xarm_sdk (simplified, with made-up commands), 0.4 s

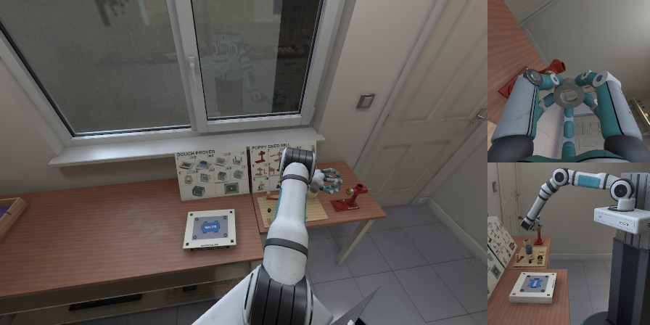R 273 -695 948, -58 -79 -18, -81 54 23, 45, tips 0 -30 146, 29 -8 146, 18 25 146, -18 25 146, -28 -9 145. Base. Camera 7 131 1731, 58 -47 -67, -63 -78 0
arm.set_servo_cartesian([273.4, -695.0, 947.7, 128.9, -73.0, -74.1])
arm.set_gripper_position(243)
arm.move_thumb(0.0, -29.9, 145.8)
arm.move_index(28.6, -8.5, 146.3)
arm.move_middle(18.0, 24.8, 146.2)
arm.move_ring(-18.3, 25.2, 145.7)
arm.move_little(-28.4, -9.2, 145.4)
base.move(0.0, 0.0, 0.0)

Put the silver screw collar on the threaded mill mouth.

arm.set_servo_cartesian([242.3, -733.0, 870.8, 90.3, -50.0, -30.8])
arm.set_gripper_position(162)
arm.move_thumb(0.0, -1.9, 130.8)
arm.move_index(-11.3, 0.8, 118.4)
arm.move_middle(-7.4, -6.5, 119.2)
arm.move_ring(7.7, -3.8, 121.7)
arm.move_little(7.4, 1.5, 121.4)
base.move(-0.1, -0.1, 0.0)
